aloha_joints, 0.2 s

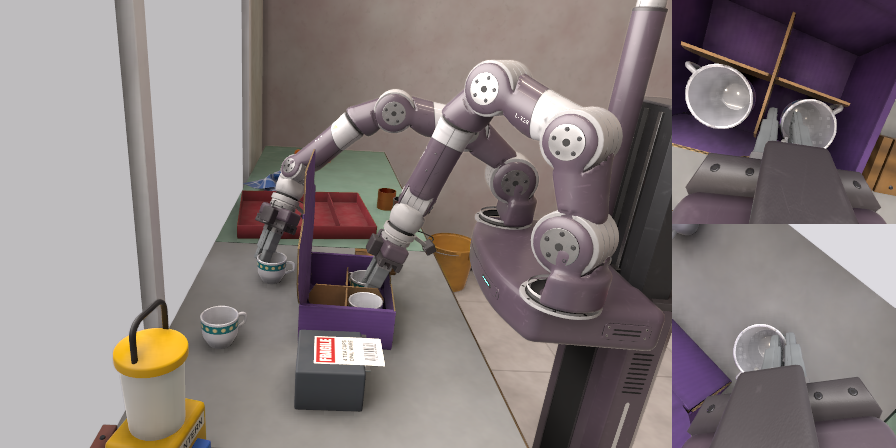R joints 5 49 19 65 -136 -39 87, 626 -139 55, 29 41 -86, 82 -58 0, 8. L joints -44 9 47 100 -63 19 114, 372 -24 54, 37 4 -93, 17 -99 3, 19. Torso joints 617. Base. Camera 418 953 566, 3 -93 -36, -100 -6 6
[-0.770, 0.164, 0.822, 1.747, -1.100, 0.328, 1.985, 0.21, 0.083, 0.859, 0.340, 1.129, -2.369, -0.677, 1.521, 0.08, 0.617, 0.000, 0.000, 0.000]

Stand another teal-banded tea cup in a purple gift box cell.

[-0.769, 0.153, 0.737, 1.811, -1.024, 0.343, 1.904, 0.21, 0.083, 0.817, 0.324, 1.155, -2.396, -0.697, 1.555, 0.00, 0.617, 0.000, 0.000, 0.000]
